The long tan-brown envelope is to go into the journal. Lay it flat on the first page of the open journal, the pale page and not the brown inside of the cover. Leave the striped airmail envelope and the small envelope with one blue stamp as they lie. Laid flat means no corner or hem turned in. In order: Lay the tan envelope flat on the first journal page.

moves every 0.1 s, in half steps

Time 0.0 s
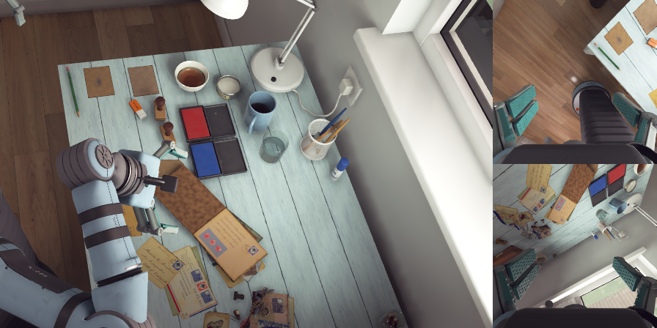C561 R505716349557579524513463592120e488691281 L395758479500600500587500451120e367720429

R500500500500500500494
R492510527512498509500e500496500
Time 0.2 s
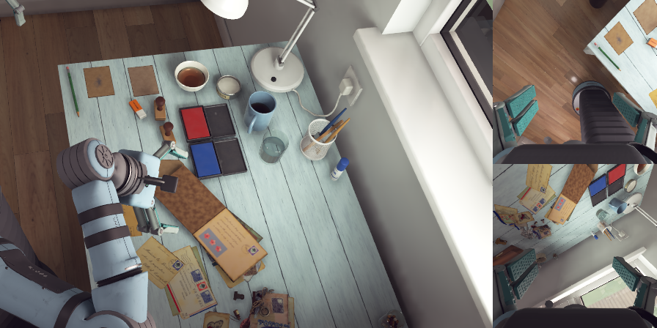C561 R505716349557579524513463592120e488691281 L395758479500600500587500451120e367720429

R478526571531494525487e505510509
R471536594544498537500e522566532
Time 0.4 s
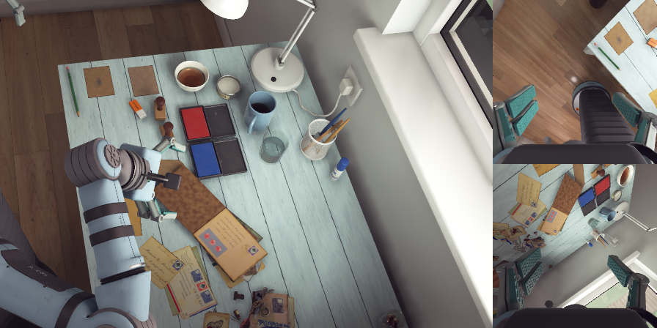C561 R503719356550580533515455588108e489692282 L395758479500600500587500451120e367719429

R471540596548506542488e522574537
R475546585544518547500e510544519
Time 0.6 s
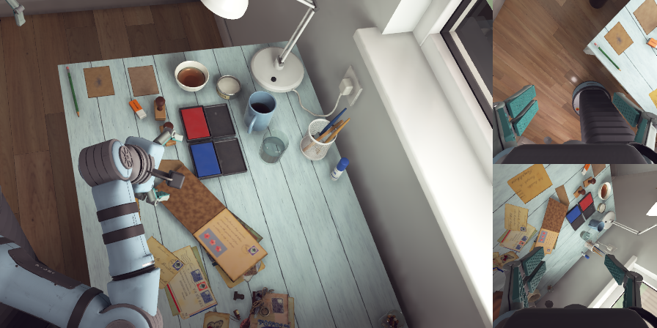C561 R500724366539580545525444579100e491701286 L395758479500600500587500451120e367720429

R483552564537530549486e503528508
R487554549531538551500e502536512
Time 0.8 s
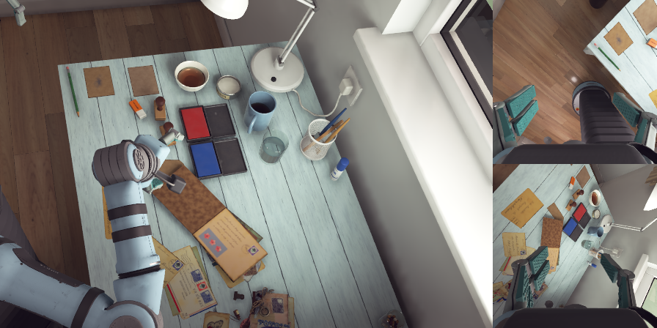C561 R499732374527580553549441564086e492704287 L395758479500600500587500451120e367719429

R492558538525544551486e500554511
R493564529521546549500e497556514
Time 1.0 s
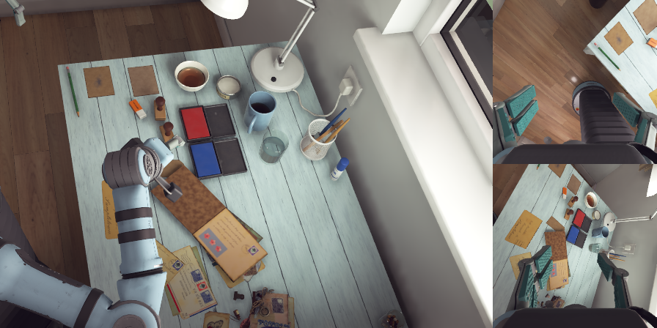C561 R498738377522580556569447549074e492710288 L395758479500600500587500451120e367719429

R494570526517548550485e493562508
R493576519514550553500e488566508
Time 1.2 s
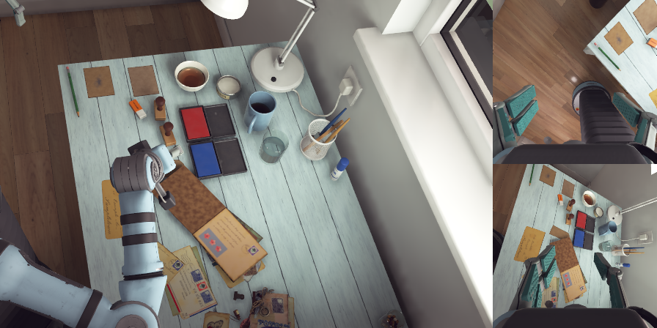C561 R497744379518580557582456536067e491717289 L395758479500600500587500451120e367720429

R490574513510548551485
R484580509507548552500
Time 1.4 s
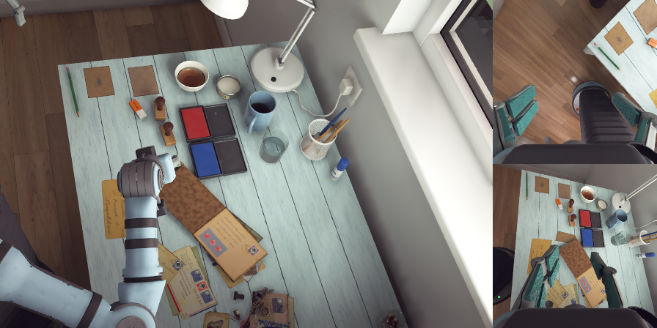C561 R496753381512581558594472519055e489724290 L395758479500600500587500451120e367720429

R481580505505546553485
R477580504502544555500
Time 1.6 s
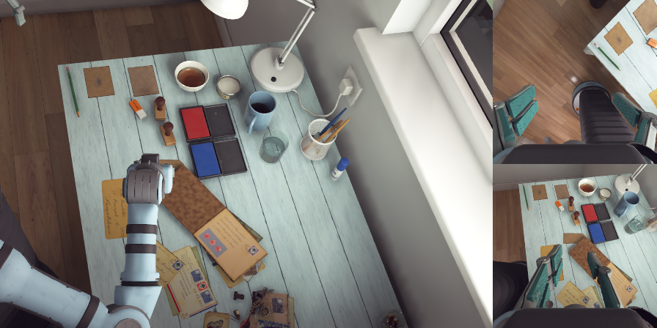C561 R494764382504581558600497498040e487730290 L395758479500600500587500451120e367720429

R473582502499544558500
R471580502497542557500
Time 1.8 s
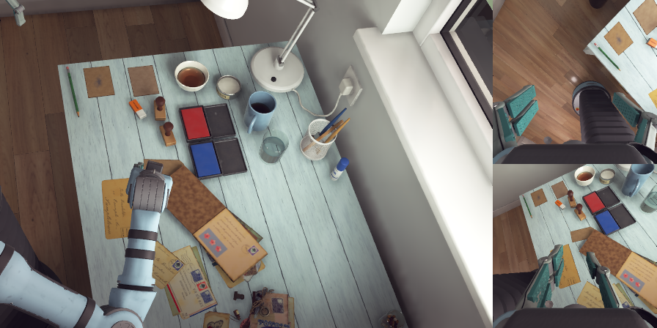C561 R491772383496581558597518482041e483737291 L395758479500600500587500451120e367720429

R469578503497540557500
R469578503496540559500
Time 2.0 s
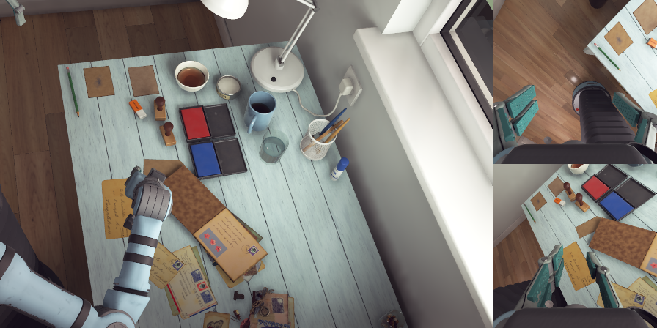C561 R488781383487580559587538468041e480743292 L395758479500600500587500451120e367720429

R467580502494540560500
R470574499491538556500
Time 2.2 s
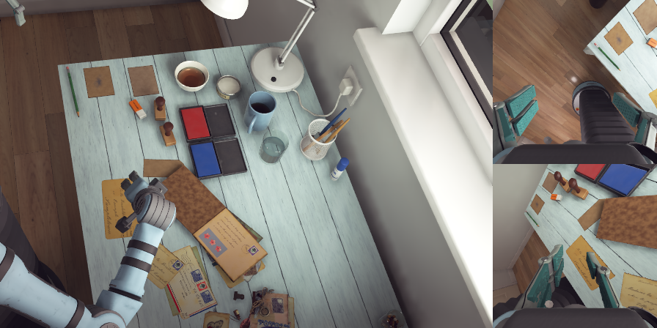C561 R485788383480578559575552458041e475749293 L395758479500600500587500451120e367720429

R472568500490536552500
R477558499491530544500
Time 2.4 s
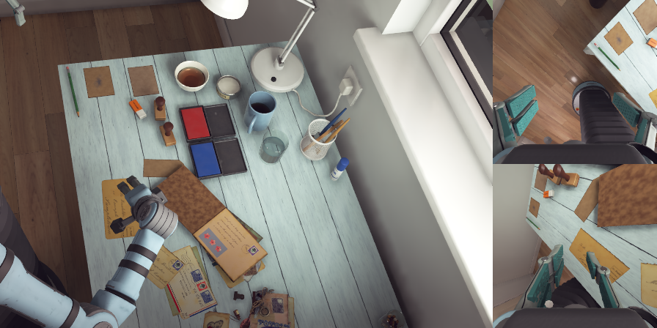C561 R482795383472575560556564447041e471754295 L395758479500600500587500451120e367720429

R481546499493524534500
R486532499495518524500
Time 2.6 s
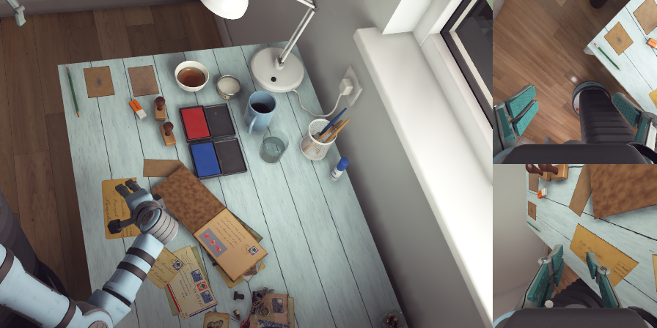C561 R479802383467572561539570440041e469757296 L395758479500600500587500451120e367720429

R490518498497510514500
R496506499498504506500
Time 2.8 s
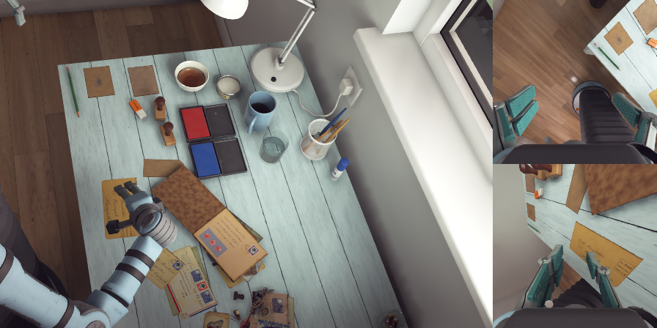C561 R479803383465571562535571439041e467758297 L395758479500600500587500451120e367720429

hold
hold
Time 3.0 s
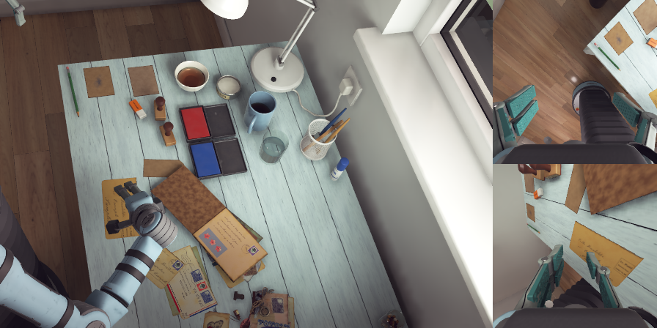C561 R479803383465571562535571438041e467758297 L395758479500600500587500451120e367720429

R496538499
R493574497
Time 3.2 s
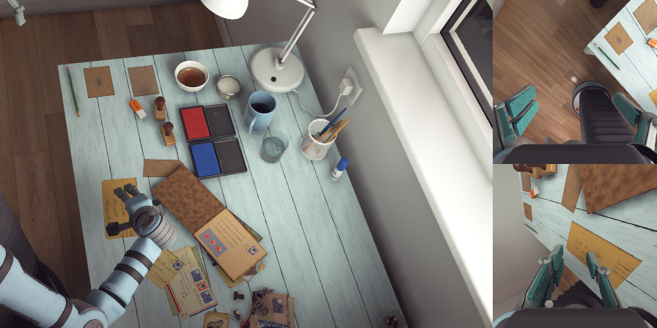C561 R478809383465571562535571438041e466759298 L395758479500600500587500451120e367720429

R494570498
R498544499
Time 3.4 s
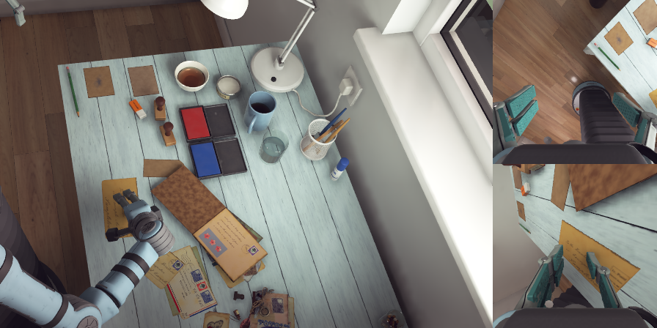C561 R478815383465570562534571439040e463762300 L395758479500600500587500451120e367720429

R497522497499504497500
R491510494498510499500
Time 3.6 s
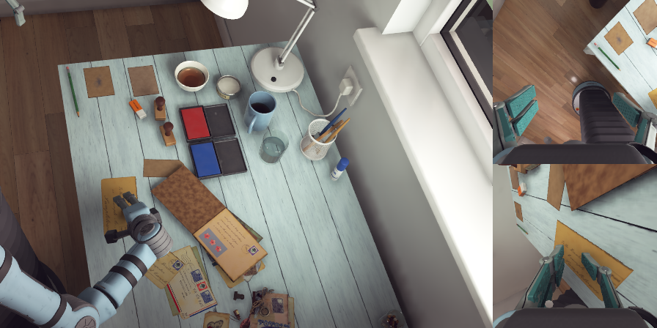C561 R478816383466571562534571438038e462763300 L395758479500600500587500451120e367720429

R483502489498518499500
R472502483500524500500
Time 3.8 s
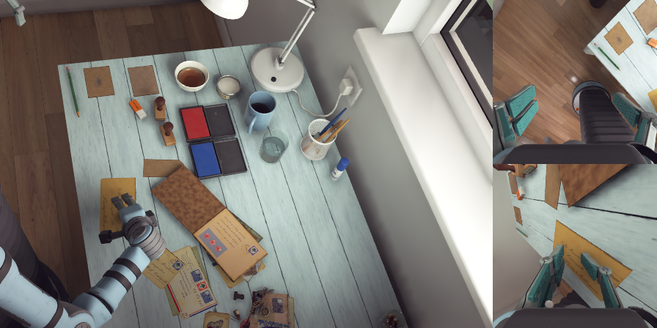C561 R475817381471571564529570435038e460763297 L395758479500600500587500451120e367720429

R464500477500530500500
R460500476500534500500
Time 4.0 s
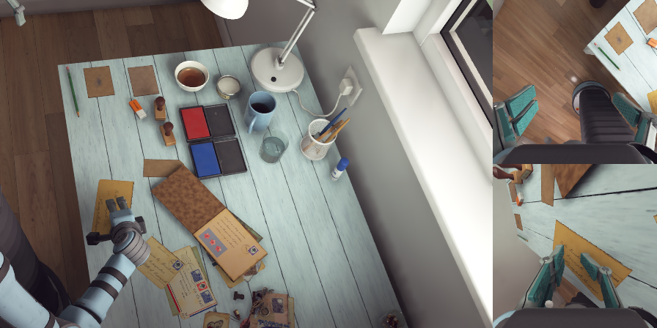C561 R471817379480571567521570432038e456763290 L395758479500600500587500451120e367719429

R458500475502534501500
R458500475502534501500
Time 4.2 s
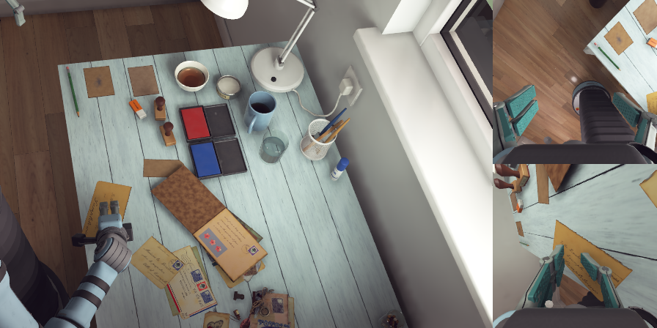C561 R467817376488571569512570430038e451762284 L395758479500600500587500451120e367719429

R458500477502536501500
R458500477501536503500
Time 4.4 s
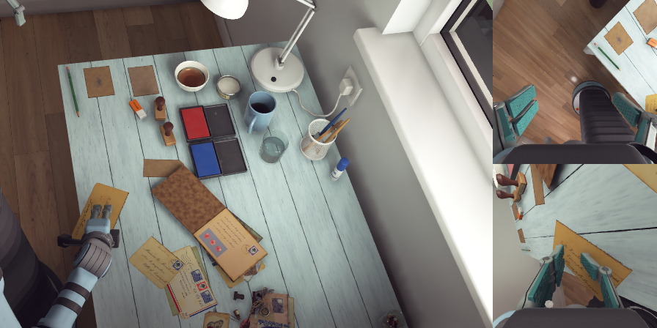C561 R463817374498571571503571429038e444763280 L395758479500600500587500451120e367719429

R463500479499530502500
R469500481500526500500
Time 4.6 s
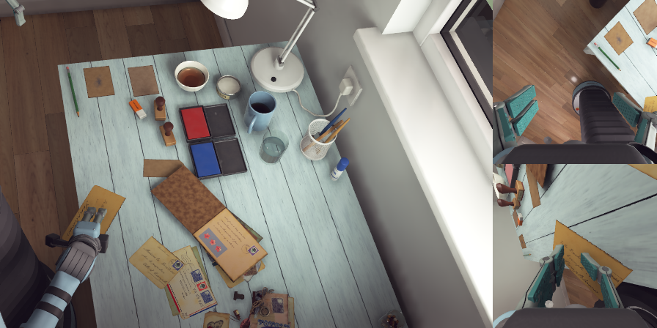C561 R459817371505571570495570429038e436763277 L395758479500600500587500451120e367719429

R479500487500520500500
R488498493500512500500
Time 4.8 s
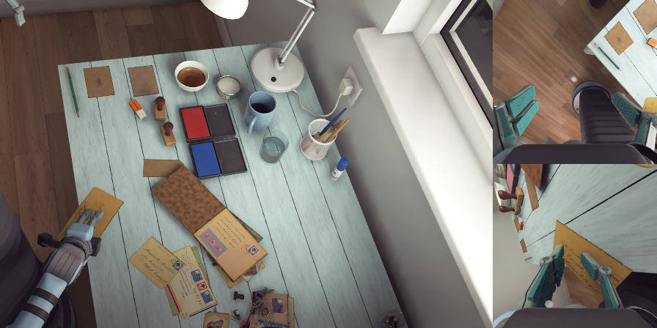C561 R457817370510571570490570430038e430763276 L395758479500600500587500451120e367720429

R495488496
R498476495502500501500
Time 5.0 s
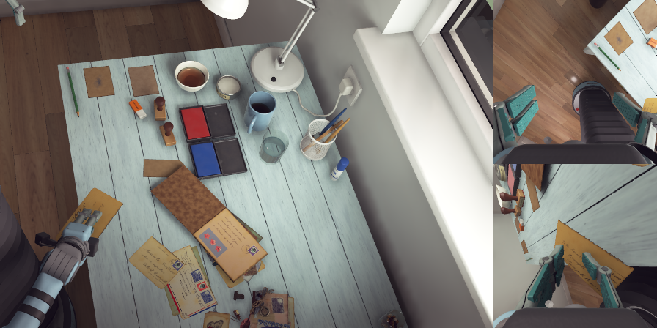C561 R457815370511571570490570430039e429763275 L395758479500600500587500451120e367720429

R492468477507490505500
R483470455512484509500
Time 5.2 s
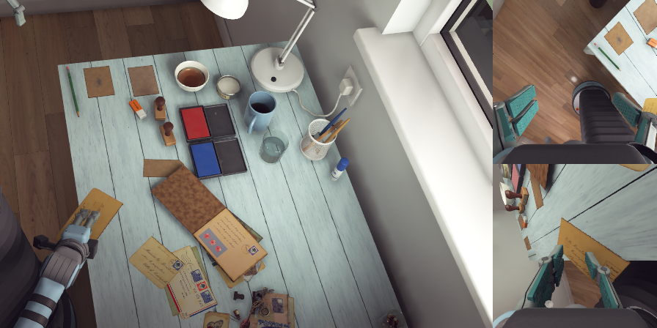C561 R456811367506569572491572431040e432760271 L395758479500600500587500451120e367720429

R476486437519484512500
R470502428523488513500
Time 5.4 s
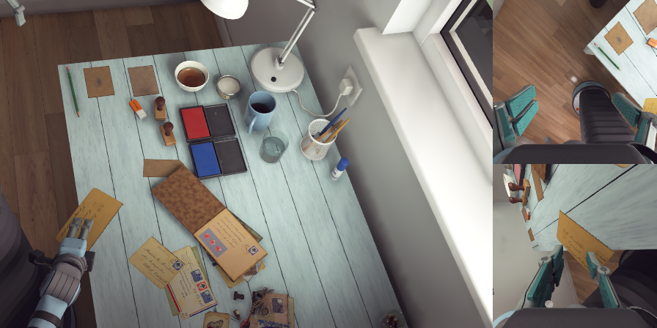C561 R453811359499564577491577436041e438752264 L395758479500600500587500451120e367719429

R480520441519494512500
R491536462512500509500
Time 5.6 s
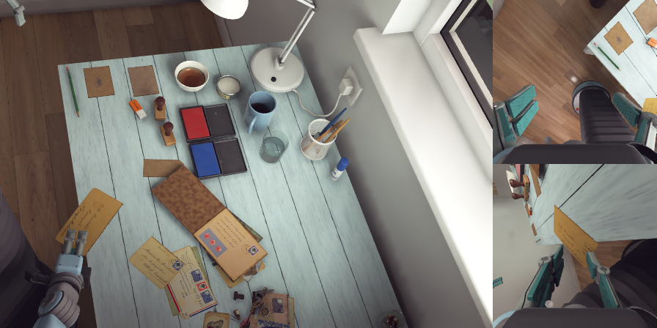C561 R451813354495559581489580441041e439747259 L395758479500600500587500451120e367719429

R495548479
R499548491502500501500
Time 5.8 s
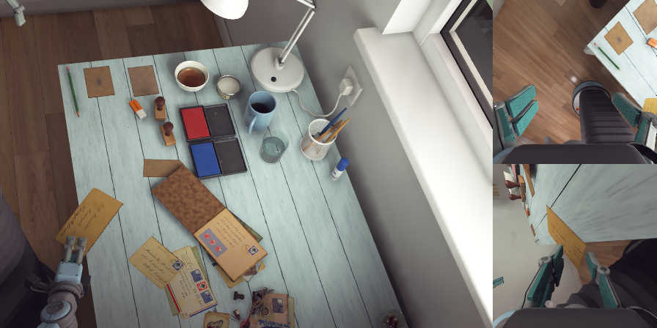C561 R450817352495558582488581442041e436749260 L395758479500600500587500451120e367720429

R500532496500500500500
hold
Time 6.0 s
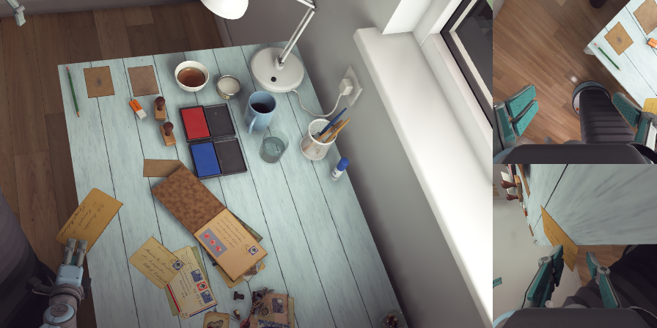C561 R450821352495557582488581443041e434751262 L395758479500600500587500451120e367720429

hold
hold
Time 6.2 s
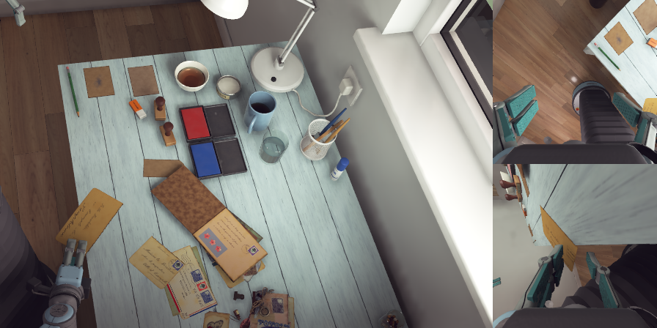C561 R450821352495557582488581443041e434751262 L395758479500600500587500451120e367720429

R495500513
R489500528
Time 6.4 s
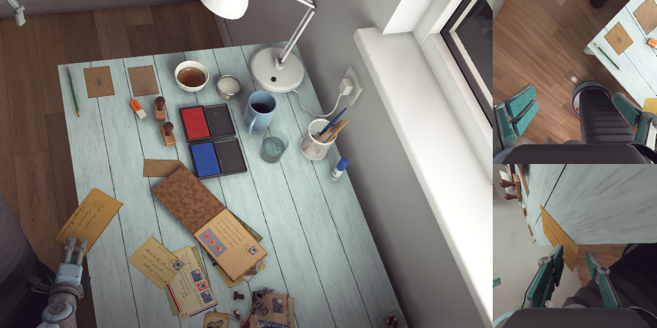C561 R450821353495557582488581442041e433752262 L395758479500600500587500451120e367720429

R487500533
R488498532499502502494
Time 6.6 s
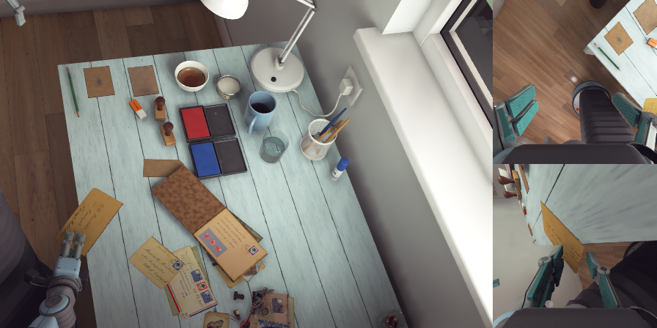C561 R448821357495557582488581442041e431754264 L395758479500600500587500451120e367720429

R493486519503504508500
R499472502507506514484
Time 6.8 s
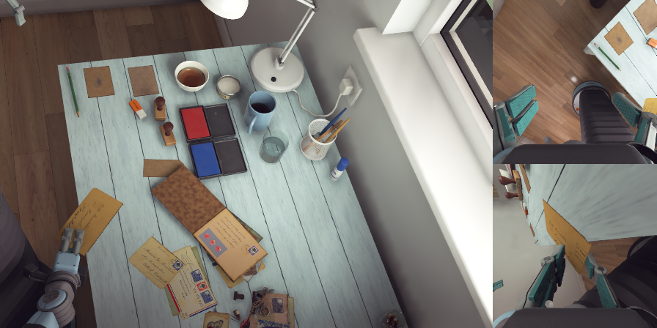C561 R448819359495556583483581444032e430755265 L395758479500600500587500451120e367720429

R502466494509506516500
R502466494509506516488
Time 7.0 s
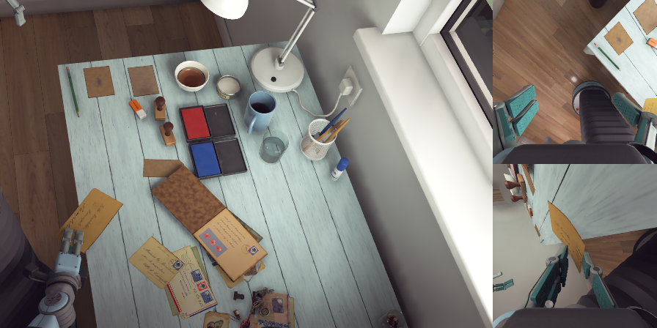C561 R448816358493553584477581447022e432753263 L395758479500600500587500451120e367720429

R501472496506506513500
R498478499502502507484
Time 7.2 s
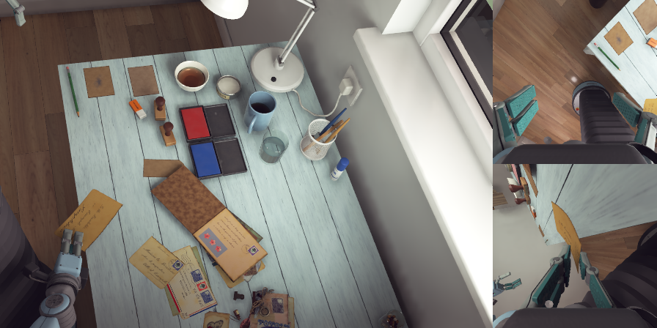C561 R448813358493552585473581448012e434751262 L395758479500600500587500451120e367720429

R498488499497500503500
R499492497
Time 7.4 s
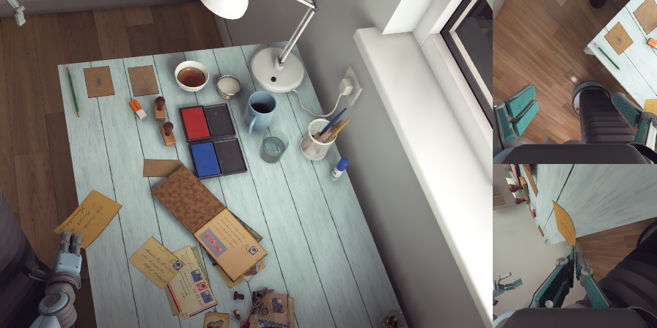C561 R448812358492553584472580447002e435750261 L395758479500600500587500451120e367720429

R500486500
R502478507500500500500
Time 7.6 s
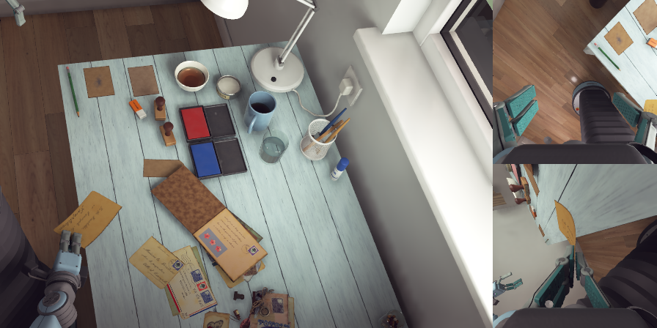C561 R448810358492553584472580447002e436749260 L395758479500600500587500451120e367720429

R506464513
R510450519
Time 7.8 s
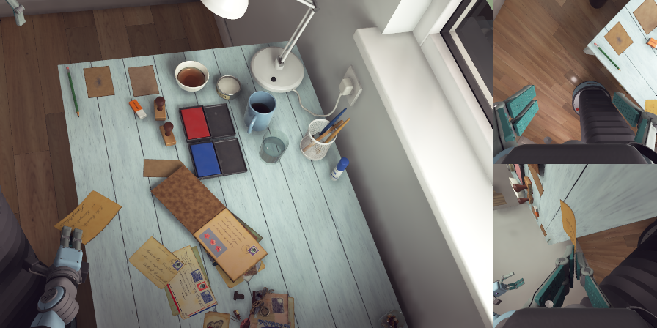C561 R449806359492554584472580446002e439747260 L395758479500600500587500451120e367720429

R512440529
R517436539
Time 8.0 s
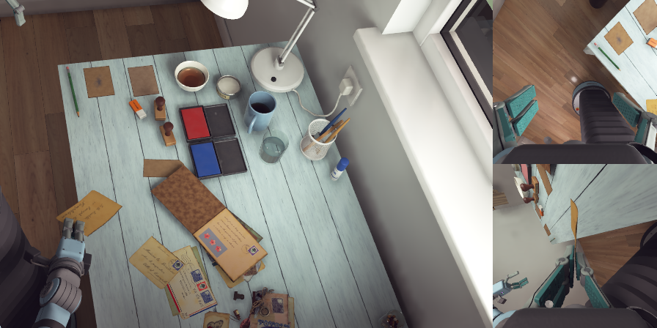C561 R450799362492554584472579446002e444745259 L395758479500600500587500451120e367720429

R521436545
R523436546
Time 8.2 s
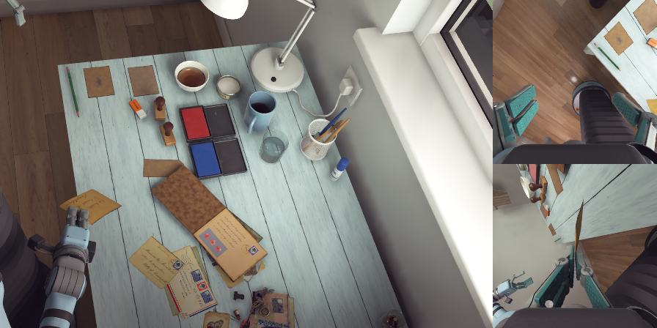C561 R452794366492554584472579446002e451744261 L395758479500600500587500451120e367720429

R521436540
R517442534
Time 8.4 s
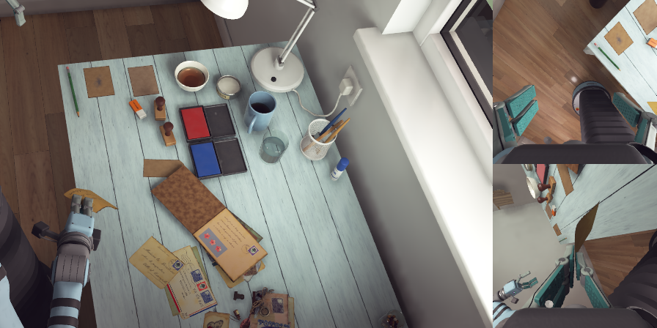C561 R455786371492554584472579446002e458742264 L395758479500600500587500451120e367720429

R509462521
hold
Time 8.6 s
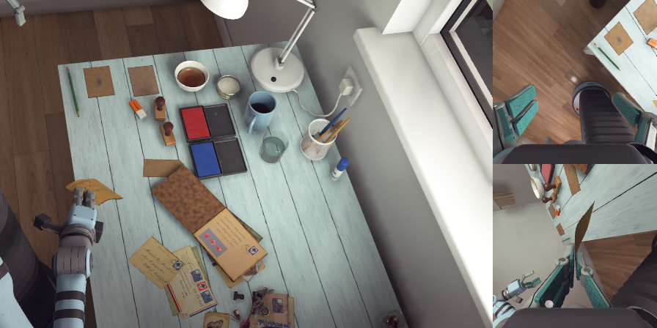C561 R456783373492554584472580446002e462740266 L395758479500600500587500451120e367720429

hold
hold
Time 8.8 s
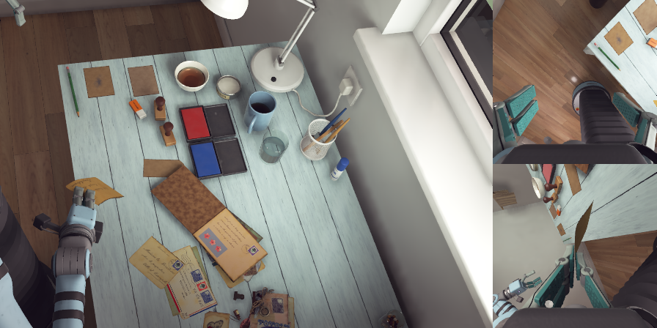C561 R456783373492553584472580447002e462740266 L395758479500600500587500451120e367720429

hold
hold
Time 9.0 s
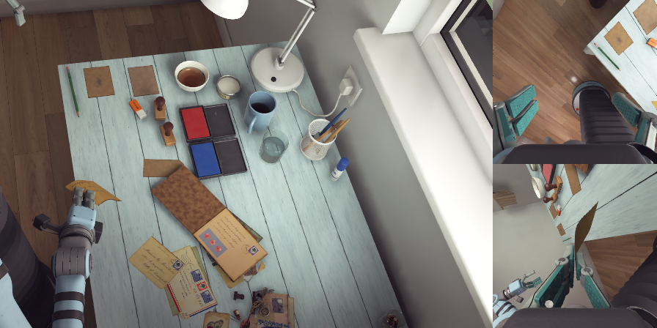C561 R456783373492553584472580447002e462740266 L395758479500600500587500451120e367720429

R501500498504498506500
R507500498509496510500
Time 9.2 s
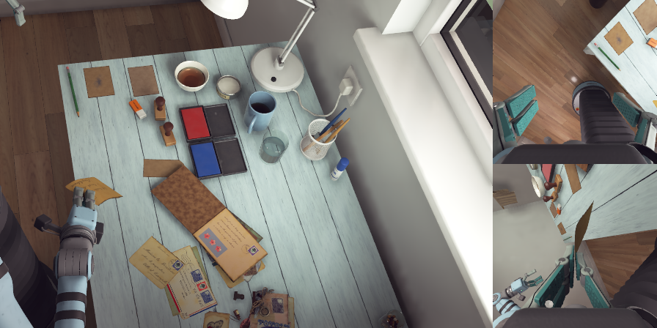C561 R456783373490551585471580448002e463739265 L395758479500600500587500451120e367720429

R516500498511498511500
R527496498513504510500
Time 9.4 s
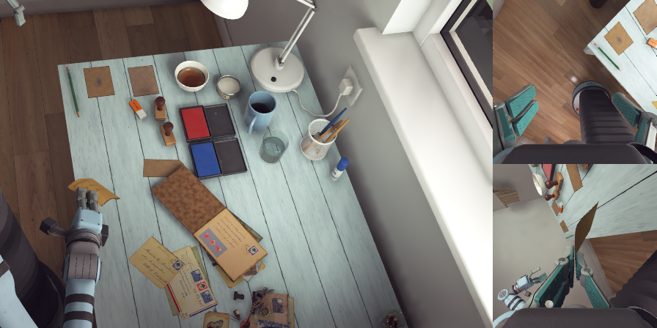C561 R458783373487547587467581451002e465736266 L395758479500600500587500451120e367720429

R536494497514510508500
R541494495512514507500
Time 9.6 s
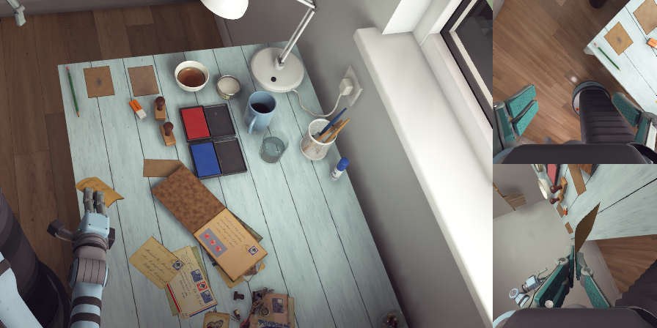C561 R462782372489542590463582457002e468733266 L395758479500600500587500451120e367720429

R539494494510514506500
R533492494510516506500
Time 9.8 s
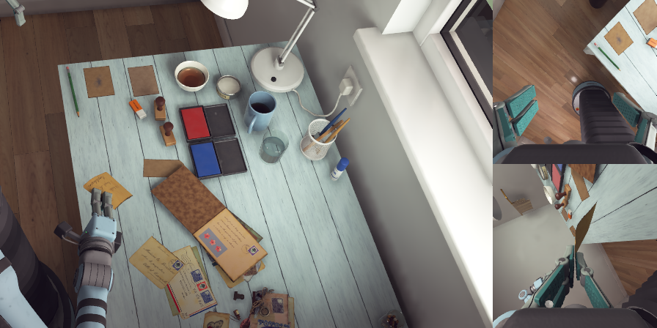C561 R465781372491540591460583460002e471730266 L395758479500600500587500451120e367720429

R529492492507520505500
R530492488503526503500e500486494 Le500500500
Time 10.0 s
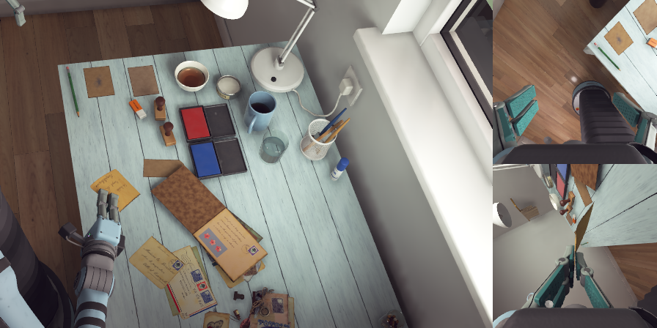C561 R469779371498536593455583467002e469730265 L395758479500600500587500451120e366719429

R533490487501530503500
R546498486497538503500
